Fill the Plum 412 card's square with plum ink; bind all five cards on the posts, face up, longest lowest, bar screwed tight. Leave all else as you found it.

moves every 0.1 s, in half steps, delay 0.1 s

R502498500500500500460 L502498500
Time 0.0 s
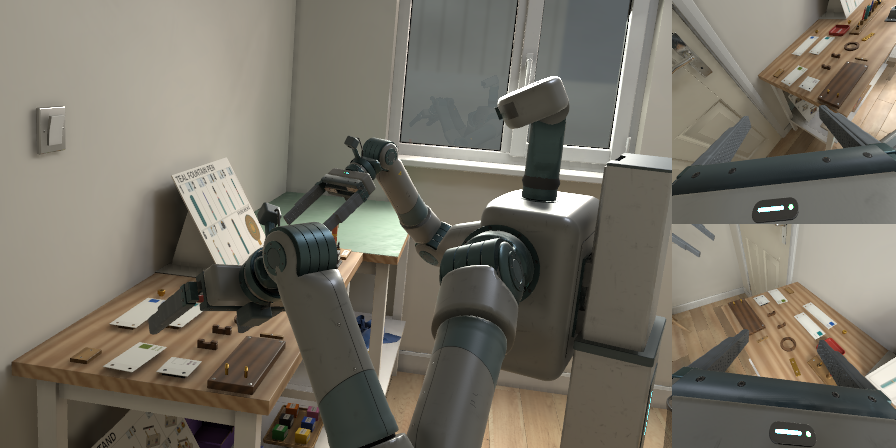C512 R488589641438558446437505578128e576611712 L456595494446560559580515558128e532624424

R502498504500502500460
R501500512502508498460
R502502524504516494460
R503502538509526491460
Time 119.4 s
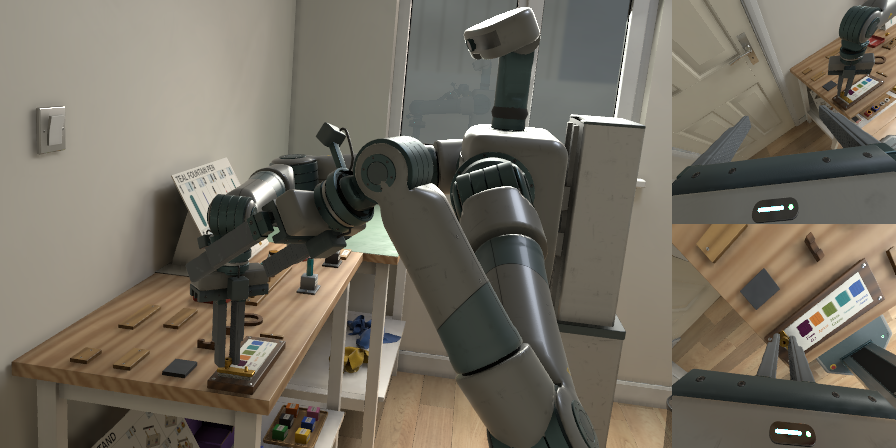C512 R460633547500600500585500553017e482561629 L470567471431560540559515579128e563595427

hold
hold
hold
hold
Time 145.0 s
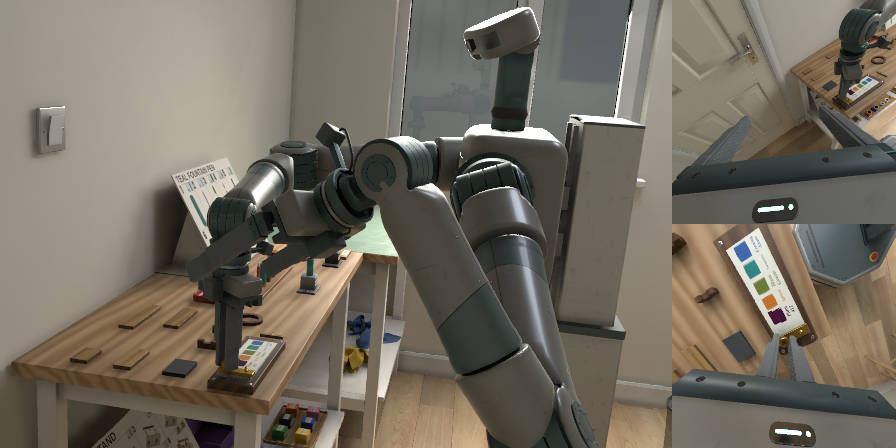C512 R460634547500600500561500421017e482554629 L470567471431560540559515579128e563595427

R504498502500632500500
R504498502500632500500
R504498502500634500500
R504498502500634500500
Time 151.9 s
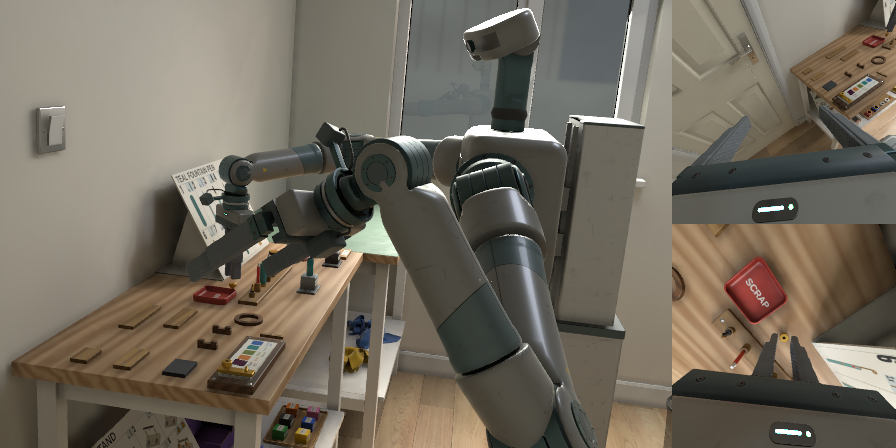C512 R443635682500600500444500583024e518556722 L470567471431560540559515579128e563596427

hold
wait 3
R504508500500500500508
R504516500
R504526502
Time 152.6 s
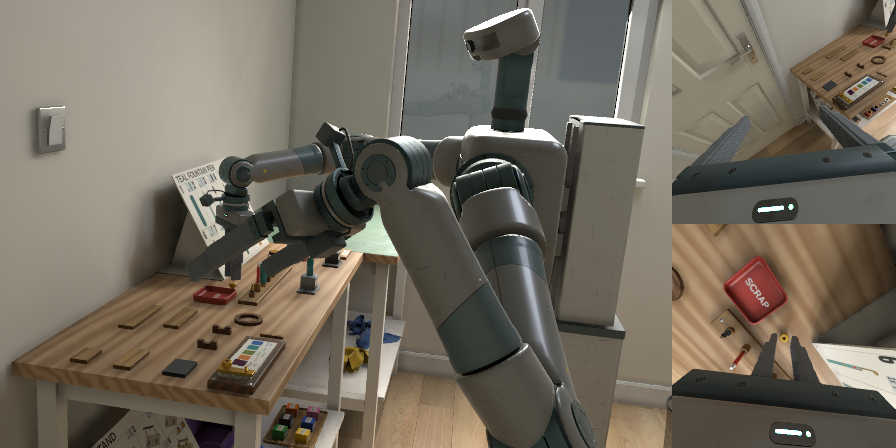C512 R444635682500600500444500583032e518556722 L470567471431560540559515579128e563596427

R502530502
R502524502
R502514500
hold
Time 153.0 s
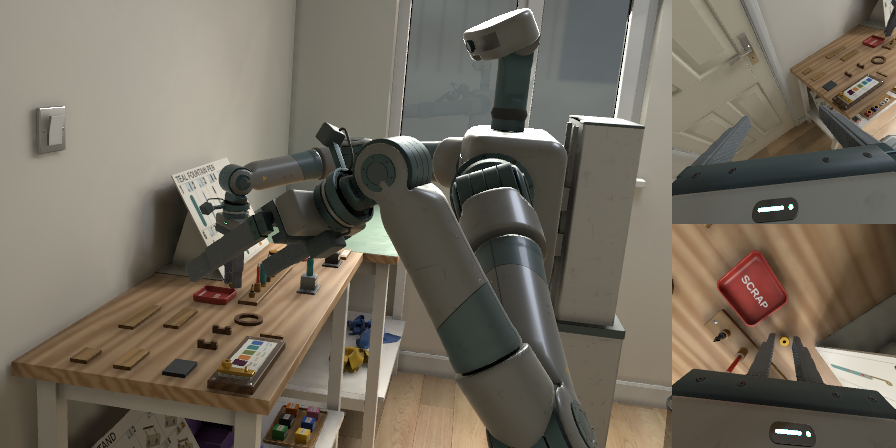C512 R444640682500600500444500583032e518558722 L470567471431560540559515579128e563596427

R502502500
hold
hold
R502498502
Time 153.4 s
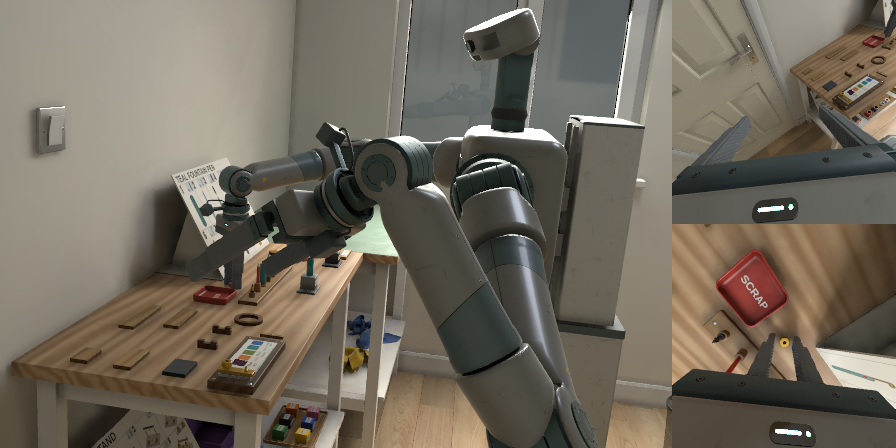C512 R444641682500600500444500583032e518559721 L470567471431560540559515579128e563596427

R502498502500502500468
hold
hold
R502498500
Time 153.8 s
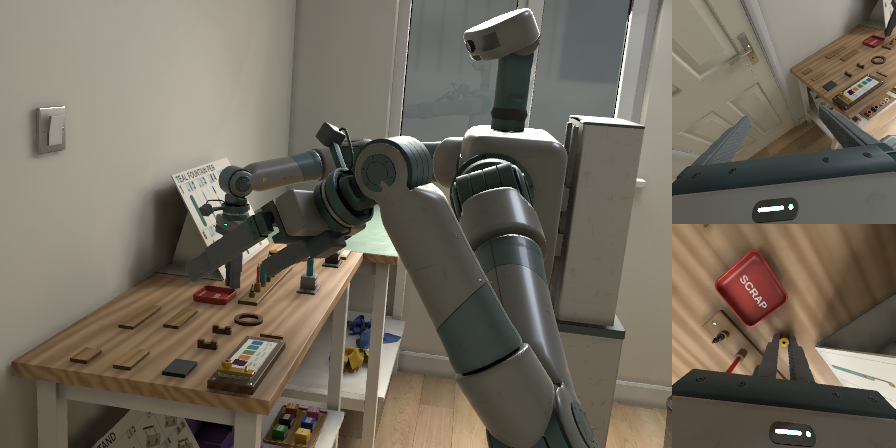C512 R444641682500600500445500584017e518559721 L470567471431560540559515579128e563596427

hold
R502494500
R502490500
R502480500500496500500
R504468496500494500500
R505454486500484500500
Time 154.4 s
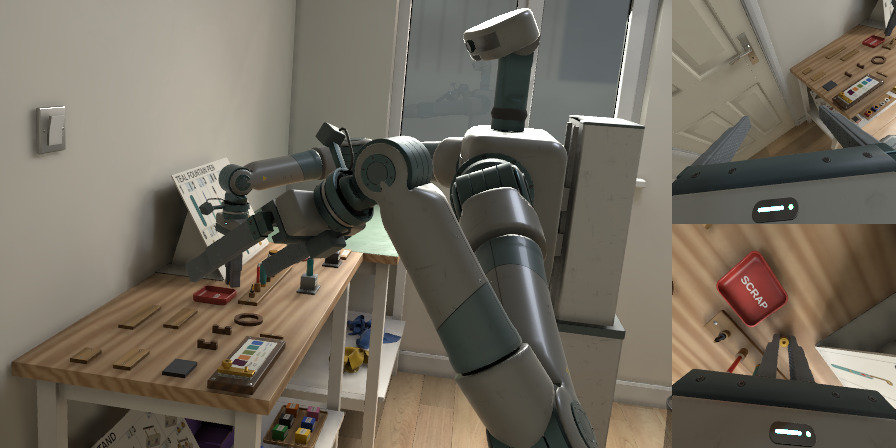C512 R444639682500600500445500583017e518558722 L470567471431560540559515579128e563596427

R509444471500474500500
R515442445500460500500
R521446419500452500500
R523456398500444500500
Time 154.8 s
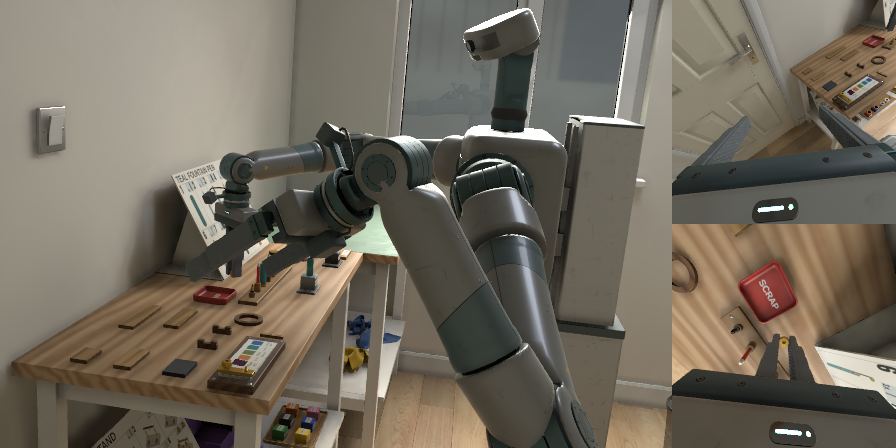C512 R445631678500600500433500575017e517554721 L470567471431560540559515579128e563596427

R524466384500440500500
R525478378500440498500e454488454
R525484376500438498500e448488447
R523490373498438500500e447490441
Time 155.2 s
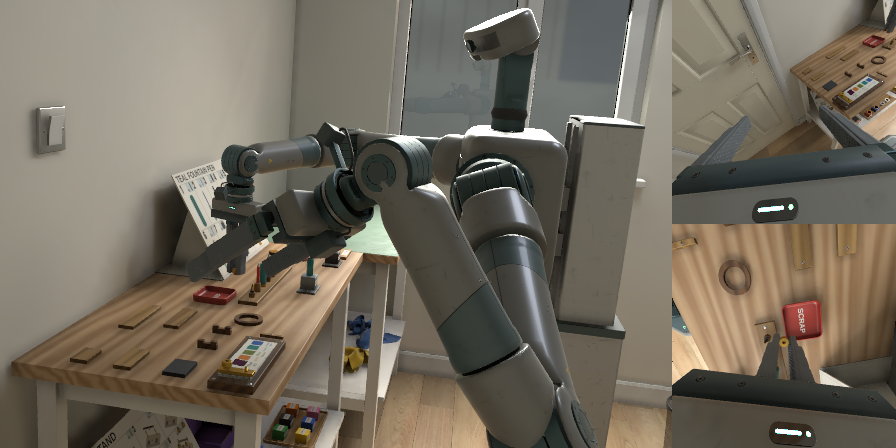C512 R449625658500600501412499547017e511551716 L470567471431560540559515579128e563596427

R523494373498438500500
R521494371498438500500
R521496373500438500500
R521498371500438500500
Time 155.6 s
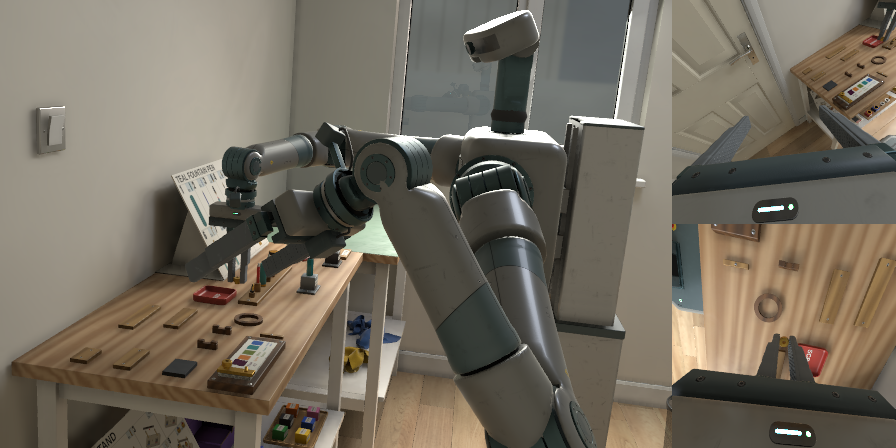C512 R452623636500600501401500511017e502550705 L470567471431560540559515579128e563596427

R521498373498438500500
R521500373498440500500
R521500373498440500500
R521500373500438500500
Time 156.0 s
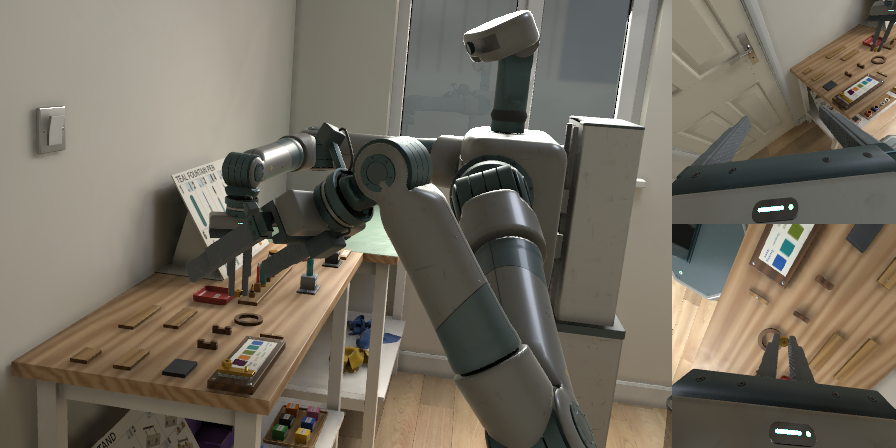C512 R455623616500600501402500478017e492551690 L470567471431560540559515579128e563596427

R521502373500438500500
R521502373498438500500
R521502373498440500500
R523502373498438500500
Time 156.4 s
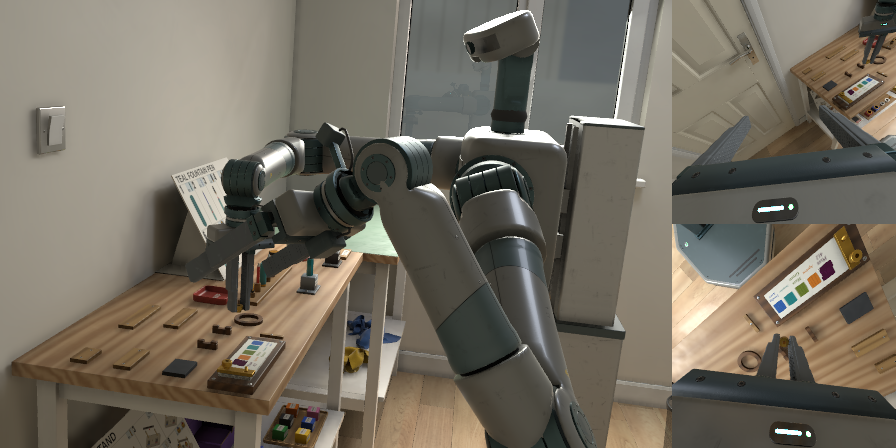C512 R459624591500600501420501440017e485551671 L470567471431560540559515579128e563596427

R525502374500438502500
R527504374498438502500
R529504376498440502500
R530508382498442500500
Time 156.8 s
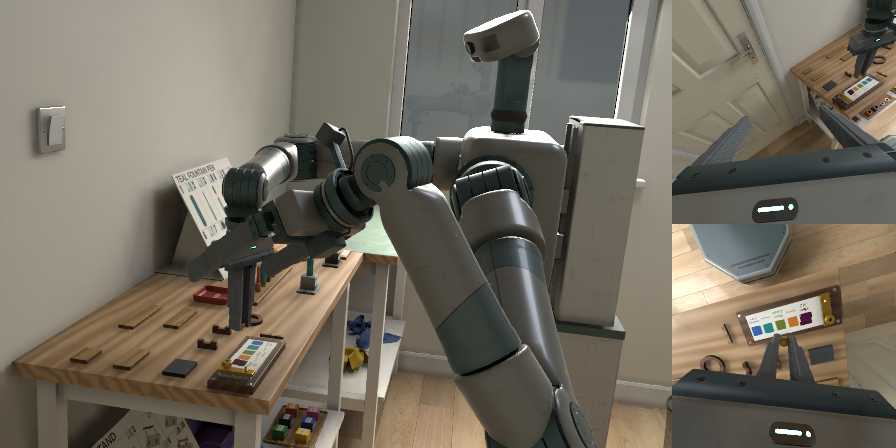C512 R463625569500600501448501415017e481552651 L470567471431560540559515579128e563596427

R529510392500446500500
R525516416500458500500
R519520443498470502500
R510520473498484502500
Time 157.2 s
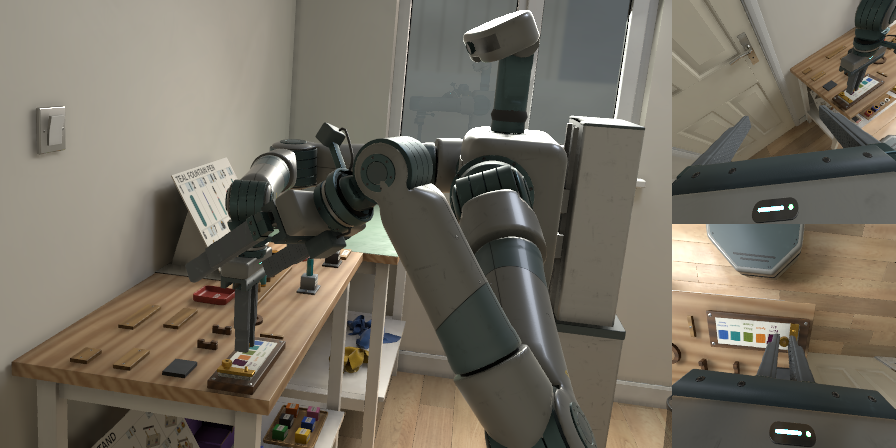C512 R468627549501600501478501402017e481554633 L470567471431560540559515579128e563596427

R505514490
hold
R504502500
hold
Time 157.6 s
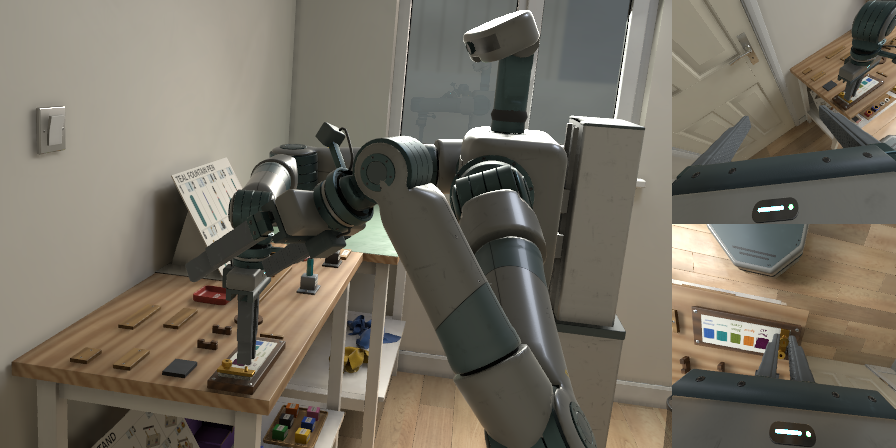C512 R469630545500600500485500401017e481555629 L470567471431560540559515579128e563595427

hold
R502498502
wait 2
R502502502
R502506502
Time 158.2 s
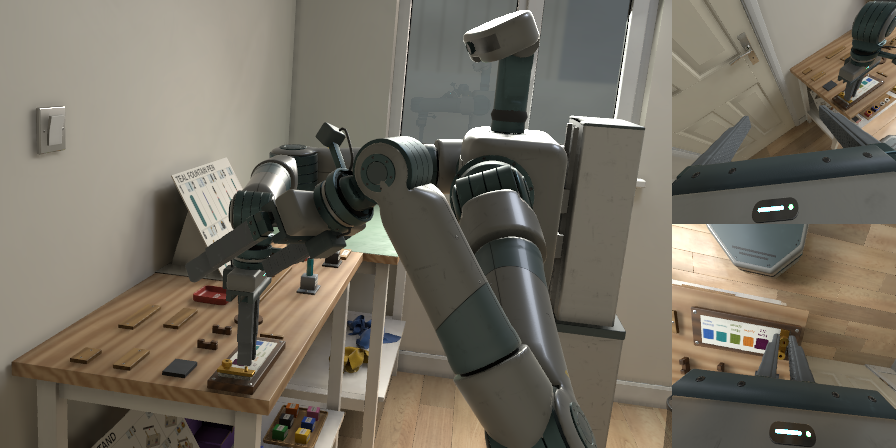C512 R469630545500600500485500401017e481556629 L470567471431560540559515579128e563596427

R502508504
R502506502
hold
R502502500
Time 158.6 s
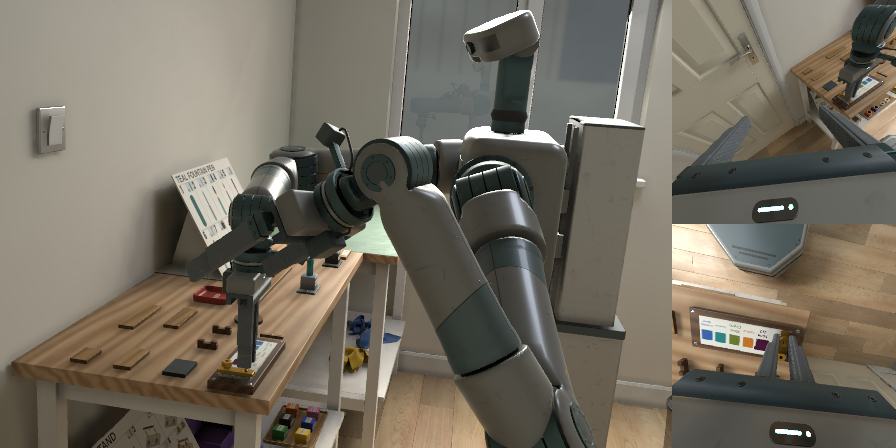C512 R469632546500600500485500401017e482556630 L470567471431560540559515579128e563596427

hold
R504502502
R504502502
R502504502
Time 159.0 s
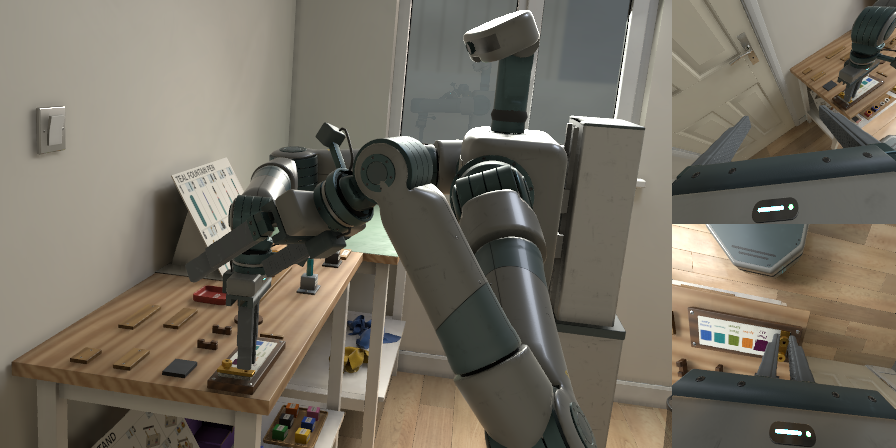C512 R469632545500600500485500401017e482557630 L470567471431560540559515579128e563596427

hold
hold
hold
R502500502500522500500
R502500502500550500500
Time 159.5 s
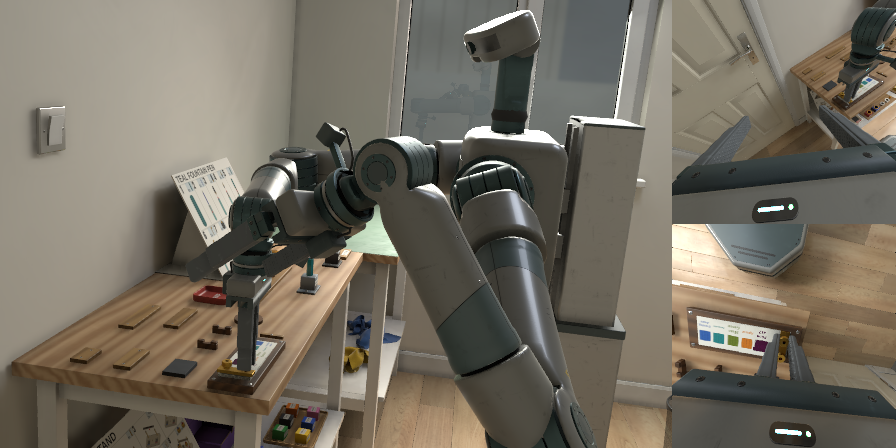C512 R469633545500600500485500401017e482557630 L470567471431560540559515579128e563596427

R502500502500586500500
R502500502500614500500
R504500502500630500500
R504500502500638500500
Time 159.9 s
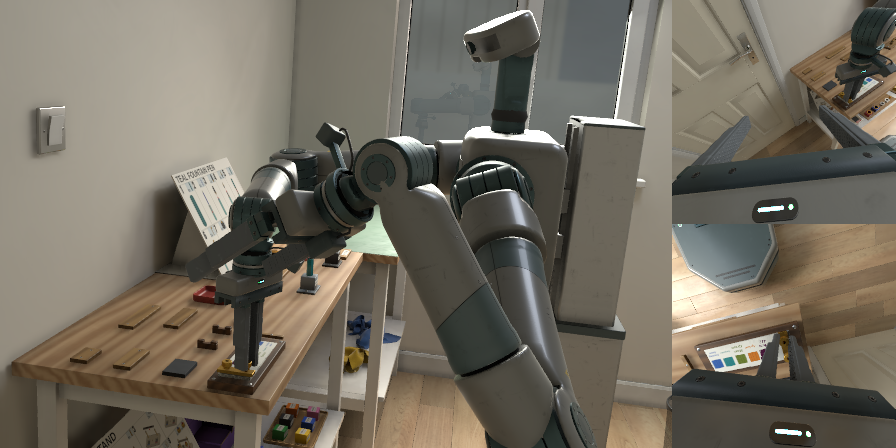C512 R469633545500600500437500422017e482558630 L470567471431560540559515579128e563596427

R504500502500640500500
R504500502500640500500
R504500502500640500500
R504500502500638500500
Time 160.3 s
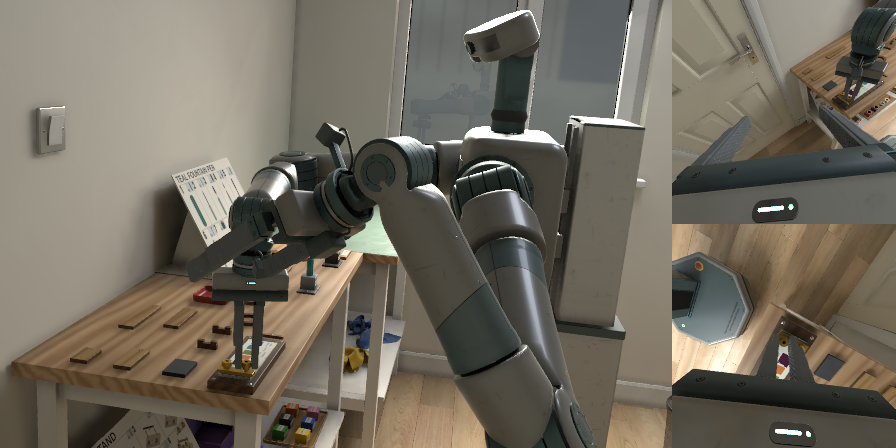C512 R469633545500600500400500494017e482559630 L470567471431560540559515579128e563596427

R502500502500638500500
R502500502500638500500
R502500502500640500500
R502500502500640500500
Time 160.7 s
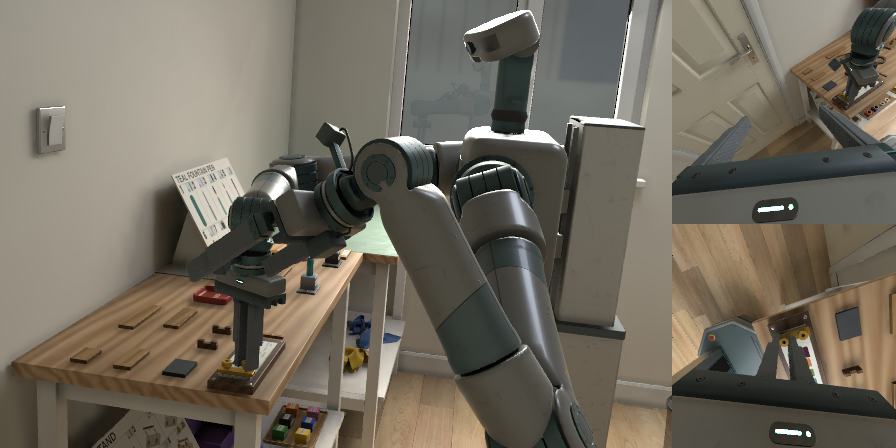C512 R469633545500600500428500569017e482561629 L470567471431560540559515579128e563596427

R502500502500640500500
R502500502500638500500
R502500502500638500500e505524492
R502500502500638500500
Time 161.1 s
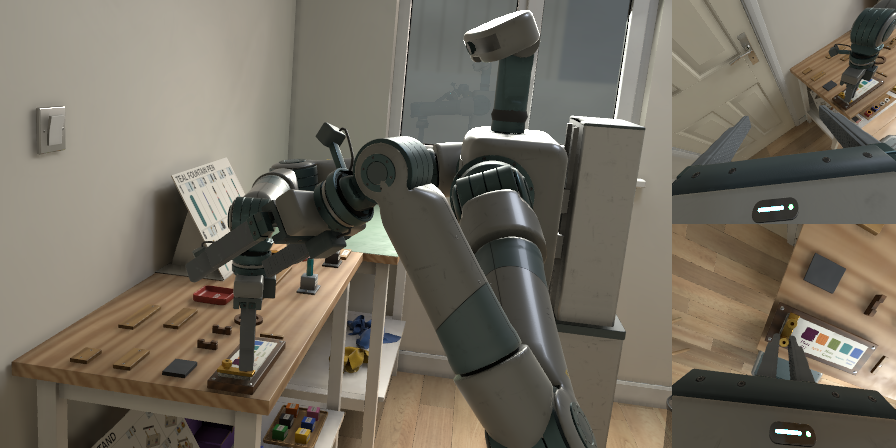C512 R469633545500600500504500600017e482563630 L470567471431560540559515579128e563596427

R502500502500640500500
R500500502500638500500
R500500502500638500500
R500500502500630500500
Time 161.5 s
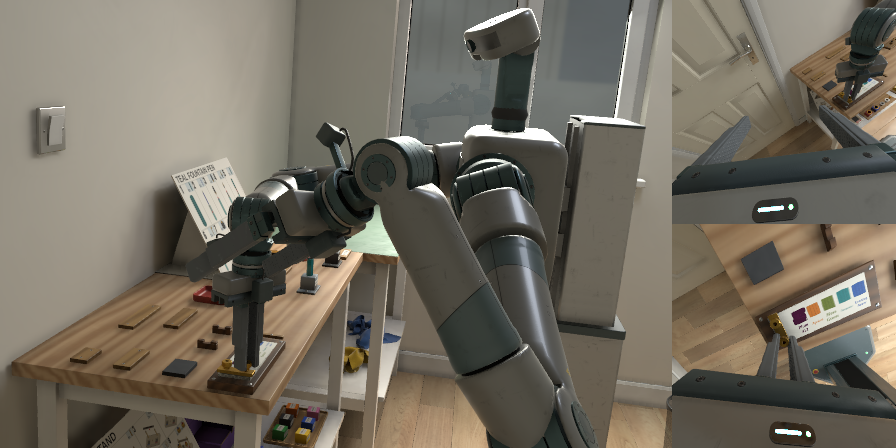C512 R469633545500600500570500572017e483567630 L470567471431560540559515579128e563595427

R500500502500592500500
R500500502500548500500
hold
hold
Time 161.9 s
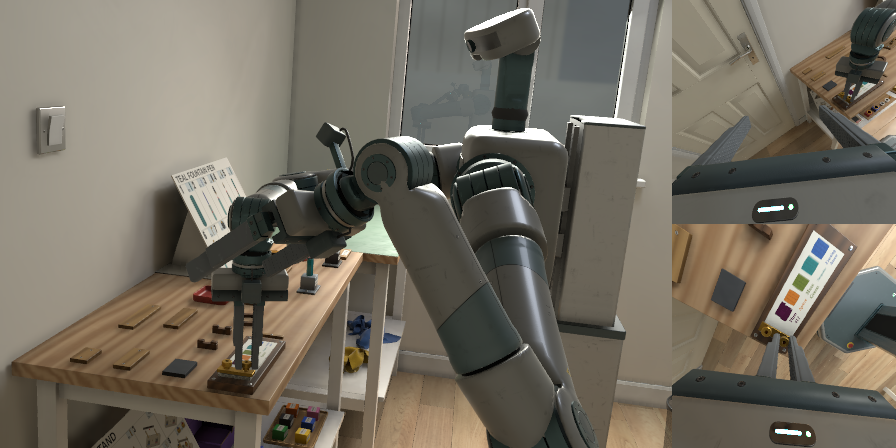C512 R469633545500600500598500519017e484570629 L470567471431560540559515579128e563595427

hold
R502498502
hold
hold
hold
R502498502500500500500
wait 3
R502498502500496500510
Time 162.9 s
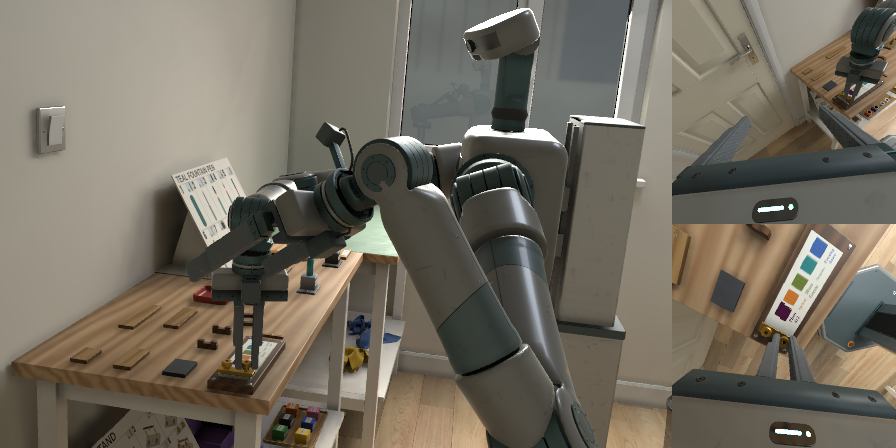C512 R469633545500600499598500518017e484570630 L470567471431560540559515579128e563595427

R502500502500478500506
R502500502500452500500
R502500500500418500500
R502498500500392500500
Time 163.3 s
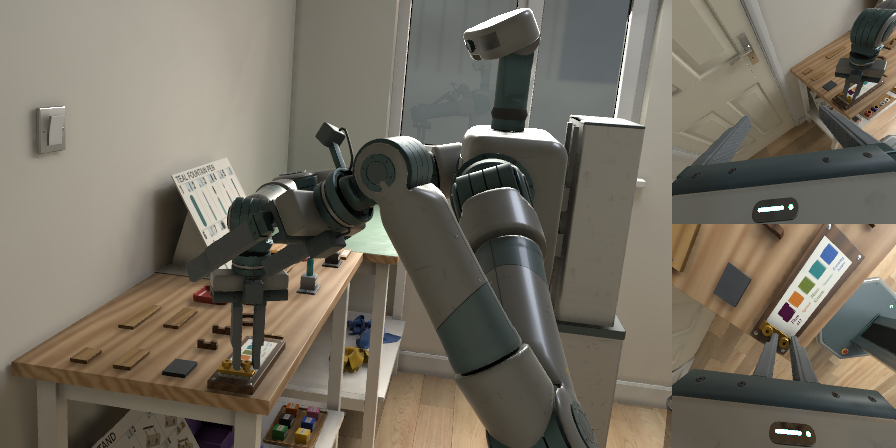C512 R469633546500600500594500535023e483570630 L470567471431560540559515579128e563595427

R504498500500374502500
R502498502500368502500
R504498502500366500500
R502498502500368500500
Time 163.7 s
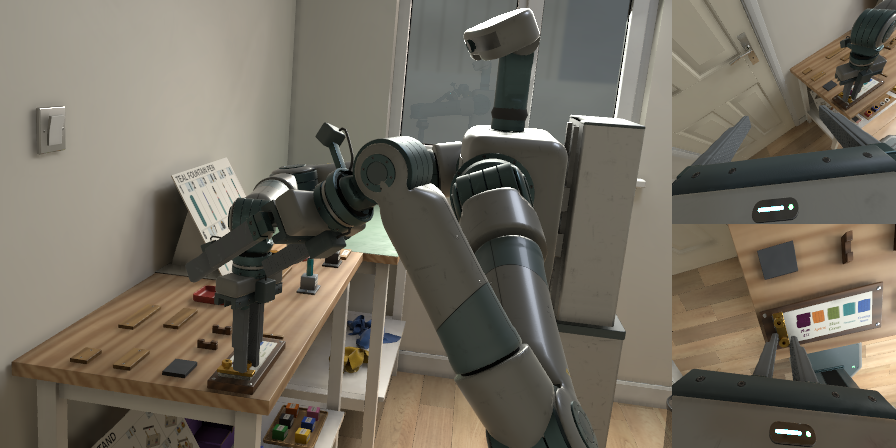C512 R469633545500600500545500589023e483566630 L470567471431560540559515579128e563595427

R502498502500368500500
R502496500500368500500
R502498502500366500500
R502498500500366500500
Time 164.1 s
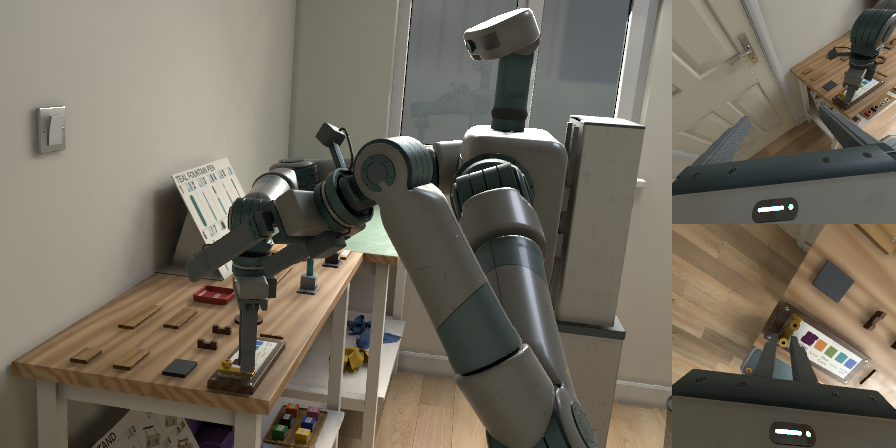C512 R469633545500600500467500595023e482563629 L470567471431560540559515579128e563595427

R502498502500366500500
R502496502500368500500
R502498502500368500500
R502498502500368500500
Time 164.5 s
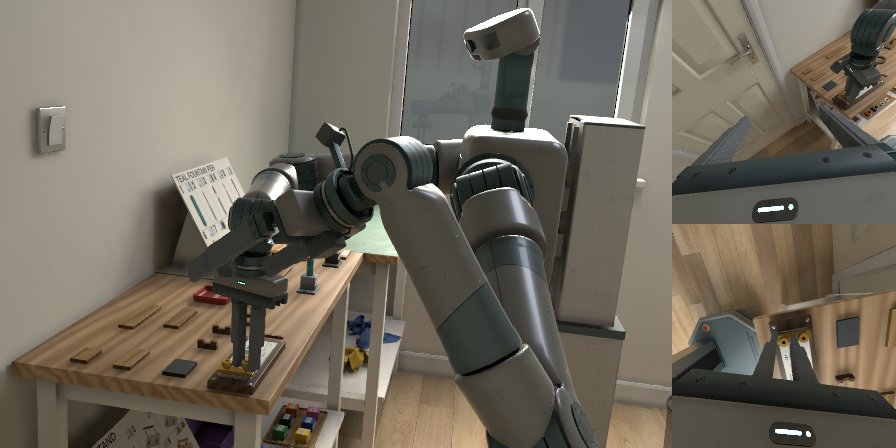C512 R469633546500600501409500542023e482560629 L470567471431560540559515579128e563595427

R502498500500366500500
R502498500500366500500
R502498500500366498500
R504498502500368498500
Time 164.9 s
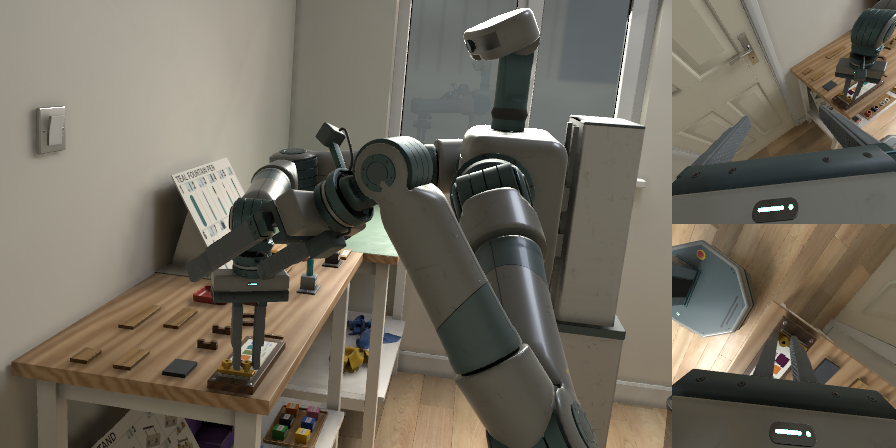C512 R469633545499600500407500463023e482558629 L470567471431560540559515579128e563595427

R502498502500368500500
R502498502500366500500
R502498502500366500500
R502498500500366500500
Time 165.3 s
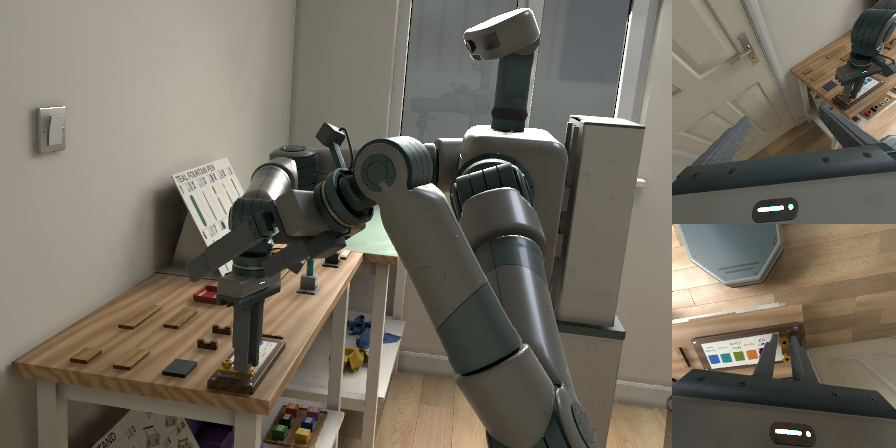C512 R469633546500600500453500412023e482556629 L470567471431560540559515579128e563595427

R502498500500368500500
R502498500500368500500
R502498502500368500500
R502498502500366500500
